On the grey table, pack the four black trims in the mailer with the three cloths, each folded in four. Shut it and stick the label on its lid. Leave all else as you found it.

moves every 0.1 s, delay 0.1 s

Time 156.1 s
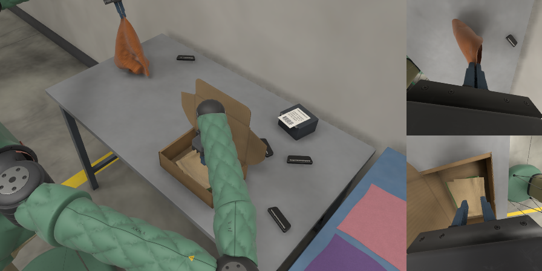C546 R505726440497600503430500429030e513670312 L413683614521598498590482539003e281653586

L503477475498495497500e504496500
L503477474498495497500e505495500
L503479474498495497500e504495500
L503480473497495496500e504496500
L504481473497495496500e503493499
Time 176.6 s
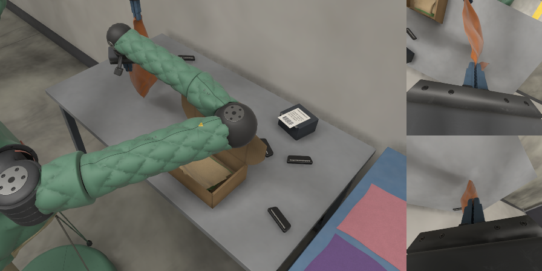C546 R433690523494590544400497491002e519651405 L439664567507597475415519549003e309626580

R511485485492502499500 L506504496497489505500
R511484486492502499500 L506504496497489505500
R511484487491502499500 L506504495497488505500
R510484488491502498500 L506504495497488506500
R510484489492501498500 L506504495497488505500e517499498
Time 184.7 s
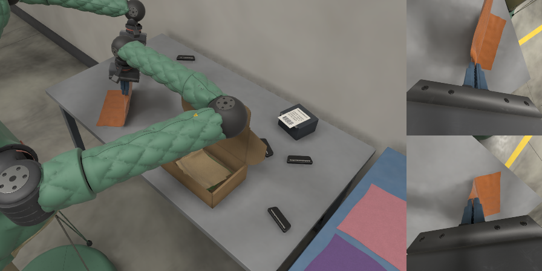C546 R427719520485598508401485499002e516661418 L426719573485594469401484499003e311641585

R521514498500501501500 L521514498502501500500
R521514498 L521514499502501501500
R520514498500500501500e505511489 L520513499502500501500
R516511499 L516510499
R511506499 L511507499501500500500
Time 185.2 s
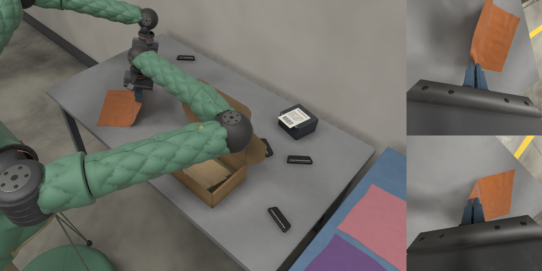C546 R438727520483598508402483500002e519666412 L438727574483594472402482499003e323644585

R505502499 L505503498
hold
hold
R499499498
hold
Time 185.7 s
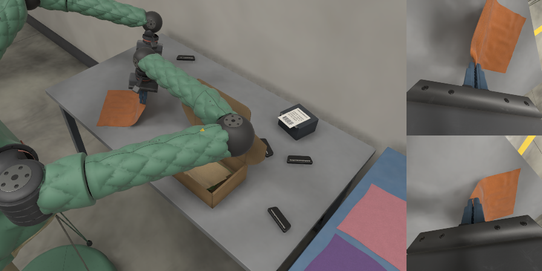C546 R440729520483598508401483500002e519667411 L440729573483595472402482499003e325645584

hold
hold
hold
R495498499500500499500 L496498499501500498500
R490499500500500497500 L491499500501500496500
R485499501501500494500 L486499500501500494500
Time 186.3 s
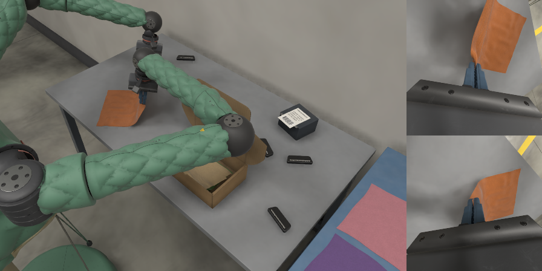C546 R439729520484598508401484500002e519666413 L439729574485595473401484499003e322645585

R481500501501500492500 L482500500501500493500e479504503
R479501501500500492500 L481501500501500492500
R480502500500500492500 L482502500502500492500
R481502500500500492500 L483502500502500492500
R481503500500500492500 L482503500501500491500
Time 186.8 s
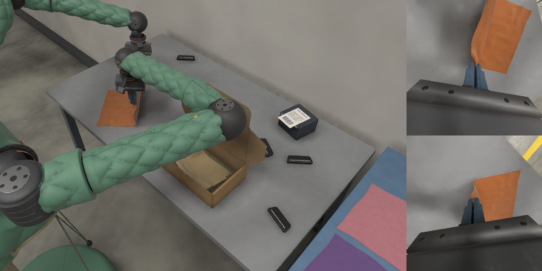C546 R430730521497600509400497499002e515662422 L430730574498597475400497499003e308646586

R481504499500500492500 L482504500501500491500
R480504499500500491500e485492528 L482505499501500492500
R481505500500500492500e484493528 L483506499501500493500
R482506500500500492500e484495527 L483507499501500493500
R483509499501500492500e484499526 L483508499501500492500
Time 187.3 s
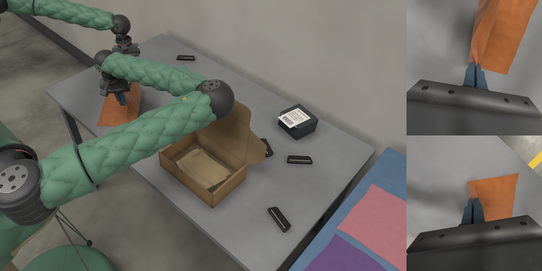C546 R418733522514599509401514499002e505655440 L419734575514596477401515499003e286652586

R483509499501500492500e483499526 L483508499501500492500
R483509499500500492500 L483509500501500492500
R483509499500500492500 L484509500501500492500
R483510499500500493500 L484510499501499492500
R483511499500500492500 L485511499501499493500
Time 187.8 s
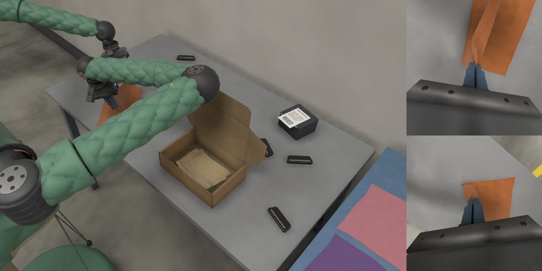C546 R408739522529595509404529499002e495654454 L410739575529593479405530499003e269659584

R484511500500500492500 L485511499501500493500
R485512500500500493500 L485511500501500493500
R485512500500500493500 L486512500501499493500e481512495
R486513500500500493500 L487513500502499493500e483510495
R487514499501500493500 L487514499502499492500
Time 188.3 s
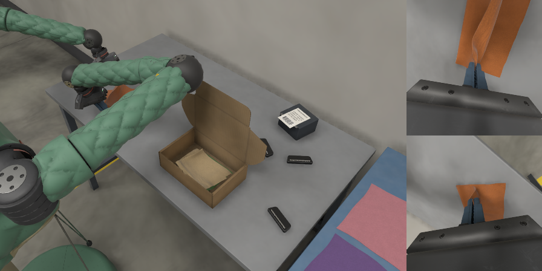C546 R401746523541591509409541499002e485654465 L403746576540589481409541499003e258665581

R488515499501500492500 L488515499501500492500
R488516499500500492500 L490515499501500493500
R490515499500500493500 L491515499501500493500
R494513498500500494500 L493513499501500494500
R496509498500500495500 L496509498500500495500
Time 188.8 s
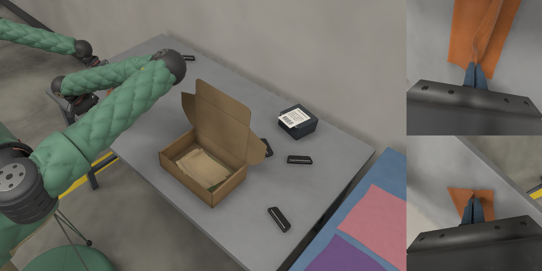C546 R394755523553584509415553500002e472657477 L396755576553583483416554500003e247671577

hold
R500500499
hold
hold
R499498499500500500520 L499499499500500500519
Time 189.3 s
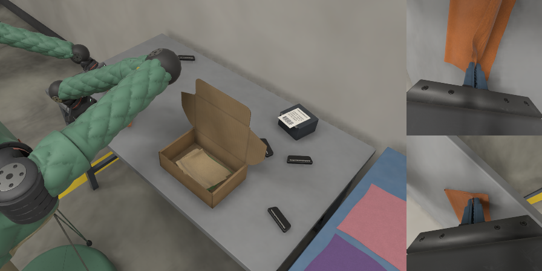C546 R393758523557582509418557499002e469659479 L395758576557581483418557499003e245672576

hold
hold
hold
hold
hold
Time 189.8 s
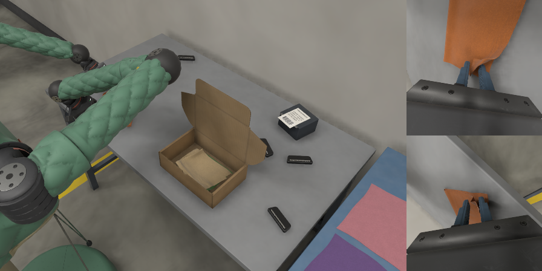C546 R393758523557582509418557499022e469659479 L395758576557581483418557499022e245673576

hold
hold
R497499499 L497498498
R493498498 L493497498
R488497498 L489496498
R486495498 L487494498
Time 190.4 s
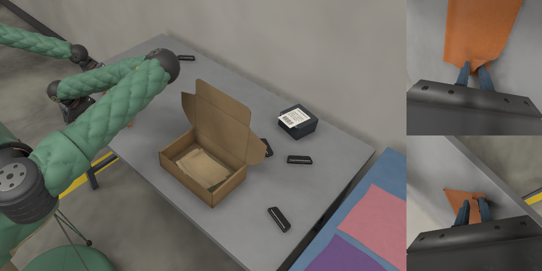C546 R390757523557582509418557499022e467659481 L392757576557581483418557499022e242673575

R487492498501500502500 L487491498501500503500
R490489498501500504500 L490488498501500505500
R494486498500500505500 L494486497500500505500
R497485499500500504500 L496485498500500504500
R498487499500500503500 L498486499500500503500
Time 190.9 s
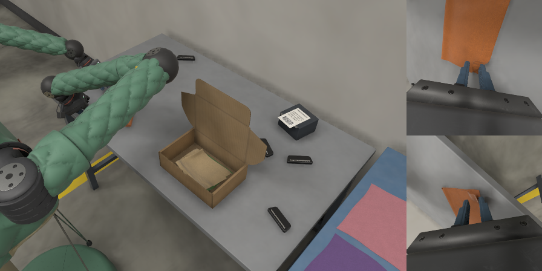C546 R385753523552585509415552500022e467659481 L388753575552584483415552500022e238672573

R498490499500500502500 L498490499500500502500
R499494499 L499495499
L500497499
hold
hold
hold
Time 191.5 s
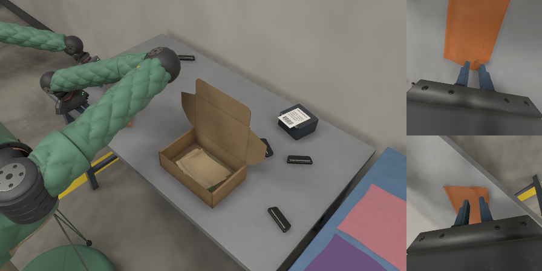C546 R385750523550586509414550500022e469657479 L387749576550585483414550500022e238671573

hold
R504495498499497502500 L499496498501501502500
R509492498497494503504 L499492497503504503504
R515488498495491504500 L499488495506506503500
R518485498494488506507 L499486494507508504506
R520484499494487507500e525493477 L499485493507509505500
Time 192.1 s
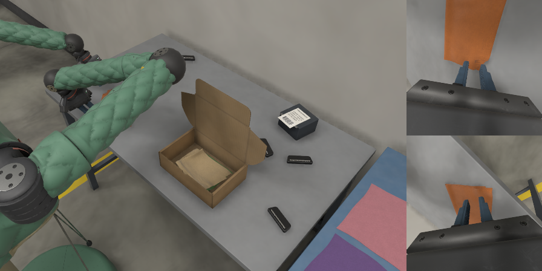C546 R390746523545589509412546487029e477655472 L386746575545588486412546508029e239669573

R520485499494487506503 L499486493507509505503
R518486500494487506500 L499486494507508505500
R517487501493487506503 L499487494507508505503
R517488502493487506500 L499488493507509505500e511491505
R516489502493487506503 L499490493507509505500e513490506
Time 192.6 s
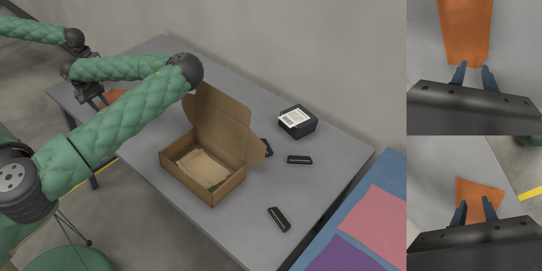C546 R400739523531595507414531460035e490652459 L386740572534593491411536529035e243665575

R515490503494487506500 L500491493507509505500
R514491505494487506500 L500493492507509505505
R512497506494487506500 L499496492507509505500
R511496508495487506505 L500495493507510504500
R510498508496487505500 L500497492505512503500
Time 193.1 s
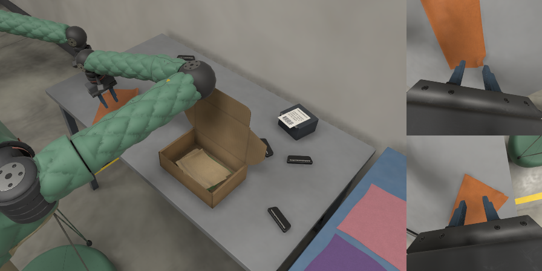C546 R408735527518598502424515437043e497654452 L386736569525597499415522548040e248662577

R510498508498488504500 L500498491503514503505
R509498508500488503500 L500498491502515503500
R509499509500487503504 L501498491502516502500e511497504
R509499509500487503500 L502499491503516502500e512495504
R509499509500487503503 L502499491503515502505
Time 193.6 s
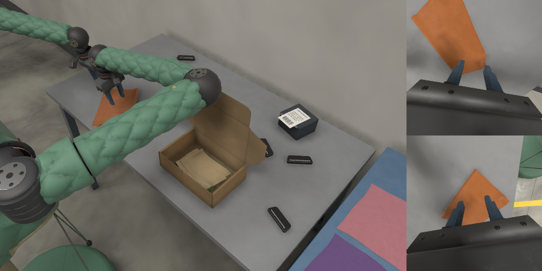C546 R413735532511599502441508419047e500658448 L386736565520598498431515571045e252660579

R509499510499487503500e502508499 L502498490502515503500
R508498510499487503500e501506500 L502498490502515503500
R508499510500487504500e501509500 L502499490502515502500
R508500511500487504504 L502498489503515502504
R508499512500487503500 L503497489503515502500
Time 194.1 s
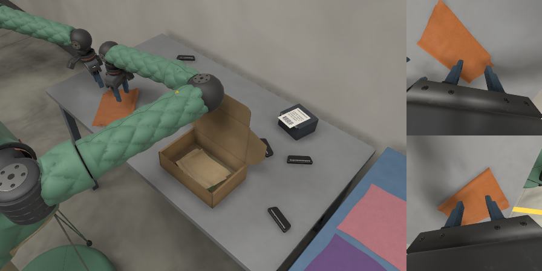C546 R418735538503600502463504407054e502661446 L387736560515599497455509589054e258658581

R506499511500488503503 L503499489502515503500
R505499513500488503500 L504499489502516503500
R505500513499487504500 L504499488503516502505
R505500514499487504500 L503498488503515502500
R504500514500487503503 L503498488502515502500e516495504
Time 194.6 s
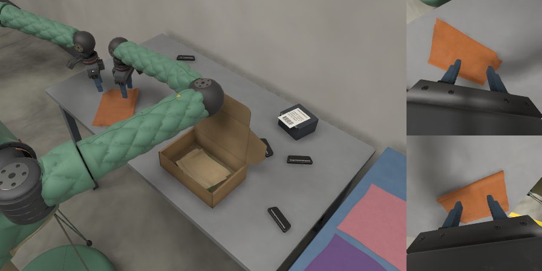C546 R421736545497600501484501401057e502664447 L389736555510600499479503598059e263657582

R502500511500490502500 L503498490501512502500
R501499508500493502500 L503498492501508502500
L501498495501504501500
R501498500501499500500 L500498498
hold
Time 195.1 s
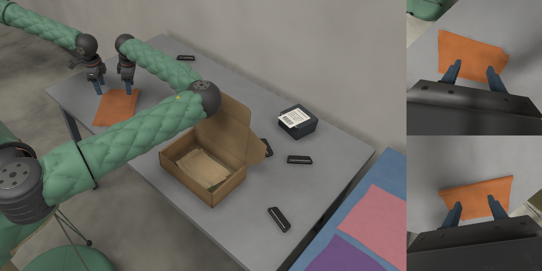C546 R422736551493600500501500400060e500667449 L390736551506600500499500600059e268655583

hold
R498504498 L500505499500501500500
R496511498500501499500 L499511499
R495518498500501498500e493508510 L498518500501501499500
R494522498500501498500 L498523500501501499500
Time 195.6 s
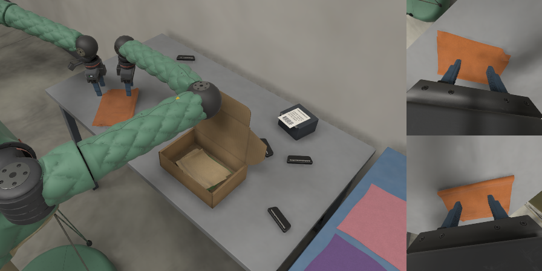C546 R422739551493600500501500400060e500669450 L390739551506600500500500600059e268656584

R495525497500501498500 L498525499
R498527497500501498500 L499526498500501500500
R500524498500501499500 L501525498e510509503
R500524498e496515505 L501525499
R500520499 L500519499
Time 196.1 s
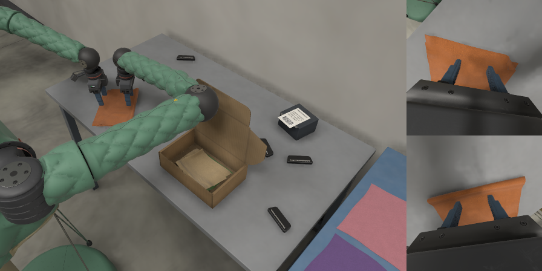C546 R420755551497600500499500400060e498676453 L390755551507600500501500600059e271662585

R500513499 L499513498
R499506498 L499506498
hold
R500498499
hold
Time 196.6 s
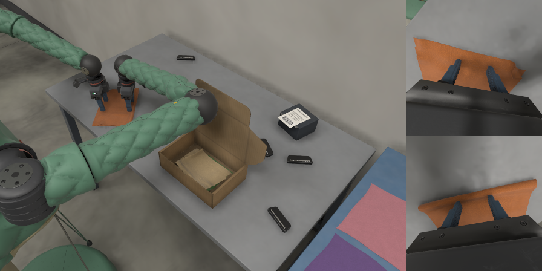C546 R420760551497600500499500400060e497678453 L390760551507600500501500600059e272664585

hold
hold
hold
L501499499
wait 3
R500499499 L500499499
R500501499 L500501499
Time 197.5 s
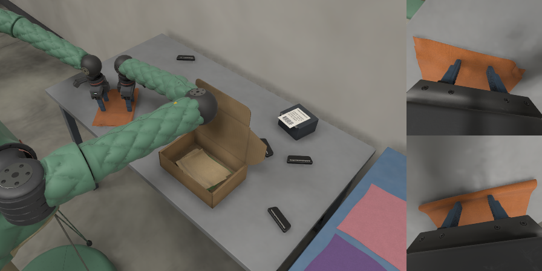C546 R420760551497600500499500400060e497678453 L390760551507600500501500600059e272664585

R500503498 L500502499
R500504498 L500502499
R500503499 L500503498
R500503499 L500503498
R500504499 L500503499
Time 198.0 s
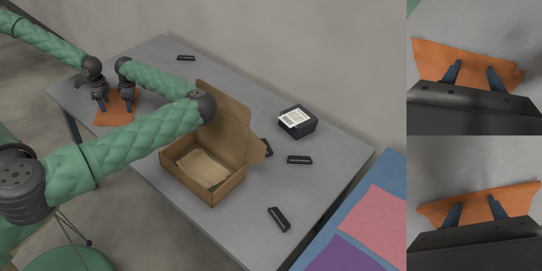C546 R420762551497600500499500400060e497679453 L390762551507600500501500600059e272665586

L500504499
hold
L500503499
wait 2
R500503499500500500493 L500503499500500500494
hold
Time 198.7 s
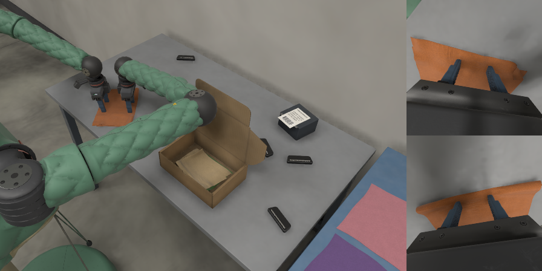C546 R420762551497600500499500400060e497679453 L390762551507600500502500600059e273665586

L500502499
hold
hold
R500502498
R500502498500500501493 L499503498500500499492
R500503498
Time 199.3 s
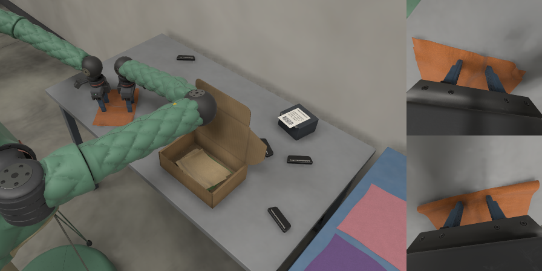C546 R420762551497600500499500400046e497679453 L390762552507600500501500600046e272665586

L499502498
hold
R500503498500500500492 L499503498500500500493
hold
hold
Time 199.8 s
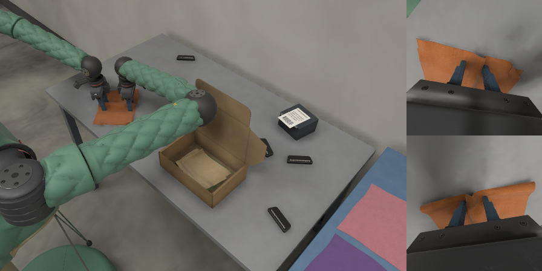C546 R420762551497600500499500400039e497679453 L390762551508600500501500600039e272665586

hold
R500503498500500500492 L500503499500500501492
hold
hold
hold
R499503499500500501490 L499502499500500500490
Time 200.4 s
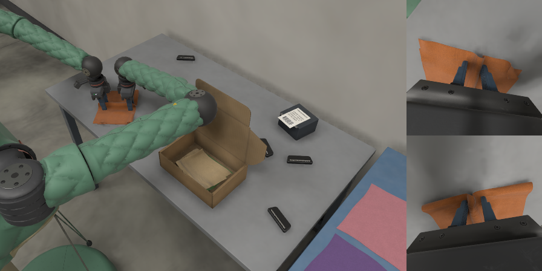C546 R420762551497600500499500400031e497679453 L390762551507600500501500600031e273665586

R499504499500500501490 L499502499500500500490
R500503498500500500500
L499503498
R500503498500500500490 L500503498500500499490
R500503498500500500490 L500503498500500500490
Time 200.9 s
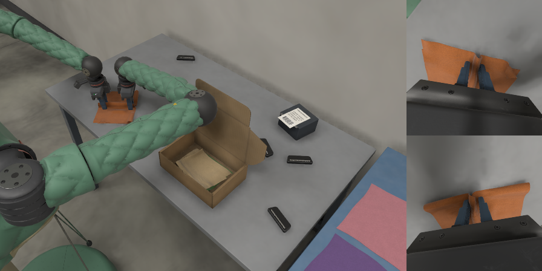C546 R420762551497600500499500400021e497679453 L390762551507600500502500600013e272665586

R500504499500500500490 L499503499
hold
R500503498
hold
R500503498500500501494 L499502498500500500494
R500503498500500501494 L499503498501500500494
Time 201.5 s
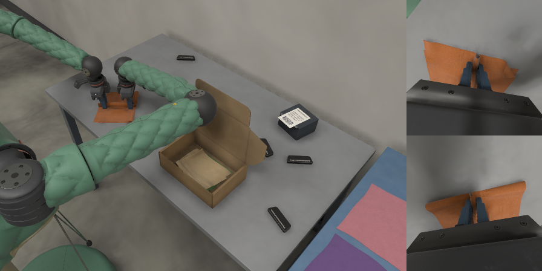C546 R420762551497600500499500400012e497679453 L390762552507600500502500600013e273665586

L500503499500500500494
L499503499500500500500
R500504498 L499502498
hold
L499503498
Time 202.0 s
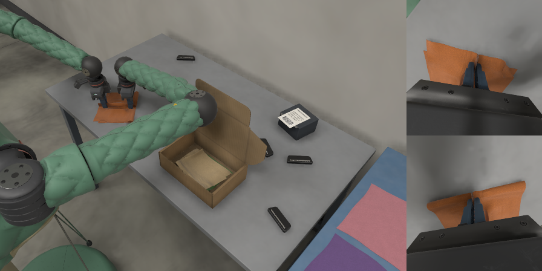C546 R420762551497600500499500400004e497680453 L390762552507600500502500600005e273665586

hold
R500503498
hold
hold
R500504498
hold
hold
R500503498
hold
R500504498
hold
hold
R500503498
hold
R500504498
hold
hold
R500503498
hold
R500504498
hold
hold
hold
R500503498
hold
R500504498
hold
hold
hold
hold
R500503498
hold
R500504498
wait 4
R500503498
hold
R500504498
hold
hold
hold
R500503498
hold
hold
hold
R500497498 L499497498
R500490498 L499490498
R500480499500500501500 L500480499500500500495
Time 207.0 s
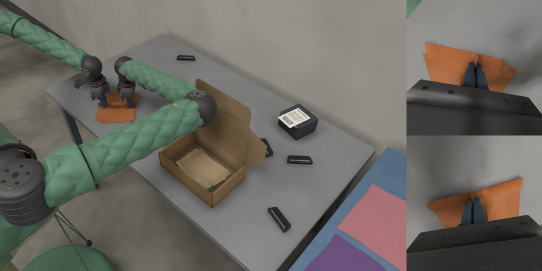C546 R420760551496600500499500400004e498679453 L390760552507600500502500600005e272665585

R500472498500501501500e500489500 L500472498e498490499
R500468498500501501500e500487500 L499468498500501501500e499487499
R500469498500500502500e500489501 L500470498e501489499
R501471497500501501500 L501471497499501501500e501490499
R502470496500502500500 L502471496499502500500
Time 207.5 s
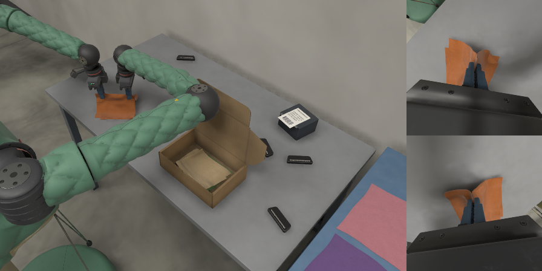C546 R420745550494600500497500400004e499671451 L390745551506600499503500600004e269658584

R503471493500503501500 L504471495500502500500
R505472490500503501500 L505472493500502500500
R508472487500503500500 L508472491500503500500
R508474486500503500500 L509474489500503500500
R510476485500503500500 L510475488500504500500e513489502
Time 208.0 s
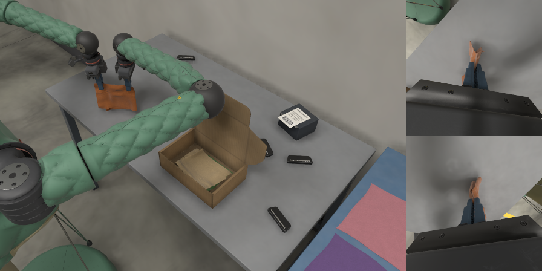C546 R423730545494600500491500400004e503664445 L394730548507600499508501600004e272653584

R512477484500503500500 L511477488500504500500e517486501
R513478483500504500500 L513479487500504500500
R514480482499504500500e508491485 L515480485501504500500
R515481481499503500500e509492483 L515481484500503500500
R516482480500503500500e509494482 L516482484500503500500
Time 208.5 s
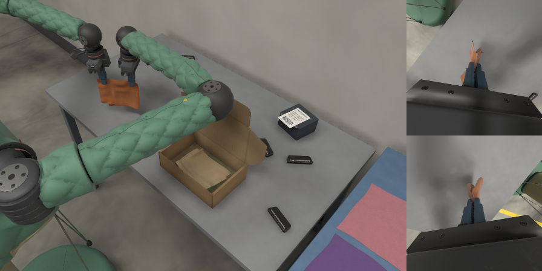C546 R430720538494600500486499401004e507658437 L400720542506600499515500599004e279646584

R516485480500504500500e510497480 L517485483500504500500
R517485480500504500500e510497479 L518486483500504500500
R517487479500503500500e510498478 L518487482500503500500
R518489479500503500500e510499477 L519488482500503499500
R518491478500503500500e509501478 L519491482500503499500
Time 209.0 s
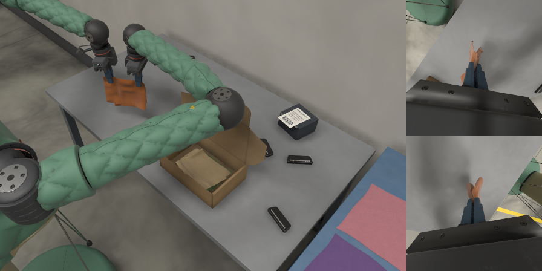C546 R440712526493600501479500402004e515654421 L411712532507600498521500598004e294639585

R519492479500503500500e509503478 L519492482500503500500
R515494483500502500500e507502482 L516494485500503500500
R511496487500502500500 L512496488
R505497493 L505498494500501500500
hold
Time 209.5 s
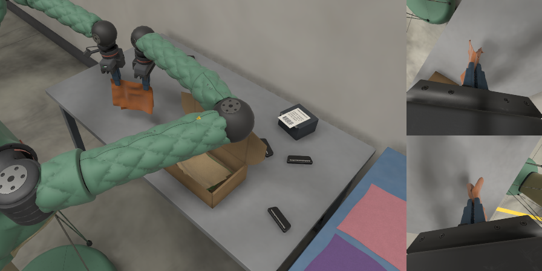C546 R447710518493600502475500403004e518653411 L419710526507600498525500597004e304636584

L499499499
hold
R500499498
hold
hold
